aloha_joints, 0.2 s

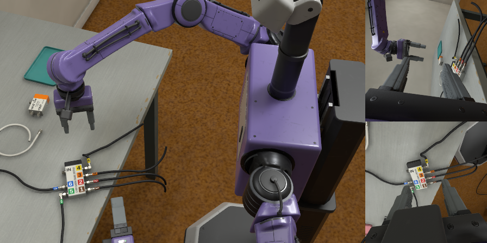R joints 127 -8 40 58 3 -89 137, 567 31 984, -4 7 -100, -95 -30 1, 58. L joints 94 102 66 118 20 -66 -4, 412 268 978, 31 -95 0, 0 0 -100, 60. Torso joints 684. Camera 231 833 2049, 4 -63 -78, -99 -11 4
[1.635, 1.780, 1.146, 2.061, 0.347, -1.149, -0.066, 0.64, 2.209, -0.144, 0.705, 1.008, 0.050, -1.549, 2.391, 0.62, 0.684]

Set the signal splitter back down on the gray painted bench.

done
